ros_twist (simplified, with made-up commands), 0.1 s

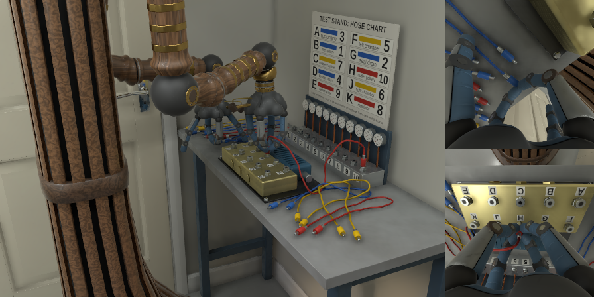R 446 -4 934, 2 -6 -100, 71 70 -3, 8, tips 0 -13 178, 13 1 178, 0 14 178, -15 0 178. L 370 258 864, 0 0 -100, -3 -100 0, 0, tips 0 8 162, 121 0 175, -1 -9 162, -116 0 177. Camera -202 -1204 1485, 35 86 -38, 92 -39 -3

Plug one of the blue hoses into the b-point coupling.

right_twist: {linear: {x: -0.004, y: 0.002, z: 0.053}, angular: {x: 0.00, y: 0.00, z: 0.00}}
right_gripper: {position: 0.000}
right_thumb: {thumb_x: 0.000, thumb_y: 0.000, thumb_z: 0.000}
right_index: {index_x: 0.000, index_y: 0.000, index_z: 0.000}
right_middle: {middle_x: 0.000, middle_y: 0.000, middle_z: 0.000}
right_ring: {ring_x: 0.000, ring_y: 0.000, ring_z: 0.000}
left_twist: {linear: {x: 0.000, y: -0.014, z: 0.089}, angular: {x: 0.00, y: 0.00, z: 0.00}}
left_gripper: {position: 0.000}
left_thumb: {thumb_x: 0.000, thumb_y: 0.034, thumb_z: 0.035}
left_index: {index_x: -0.027, index_y: 0.000, index_z: 0.012}
left_middle: {middle_x: 0.000, middle_y: -0.045, middle_z: 0.055}
left_ring: {ring_x: 0.022, ring_y: 0.000, ring_z: 0.011}
